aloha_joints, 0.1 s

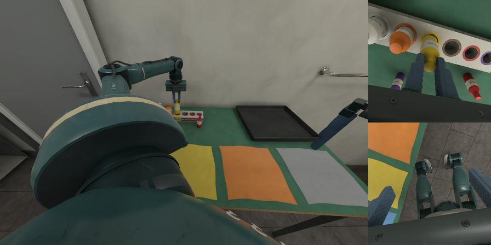R joints 118 13 -84 97 -61 98 -93, 352 15 349, 0 0 -100, 0 -100 0, 110. L joints 60 89 -63 71 91 -87 42, 351 652 133, 0 0 -100, 87 -49 0, 17. Torso joints 386. Base. Head 60 41. Camera 71 73 521, 37 65 -66, 87 -50 0
[1.044, 1.557, -1.100, 1.240, 1.580, -1.518, 0.734, 0.15, 2.061, 0.228, -1.473, 1.688, -1.067, 1.708, -1.621, 1.00, 0.386, 0.000, 0.000, 0.000, 1.052, 0.720]

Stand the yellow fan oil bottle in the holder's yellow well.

[1.042, 1.554, -1.101, 1.238, 1.579, -1.515, 0.735, 0.00, 2.061, 0.228, -1.473, 1.688, -1.067, 1.708, -1.621, 1.00, 0.386, 0.000, 0.000, 0.000, 1.050, 0.720]
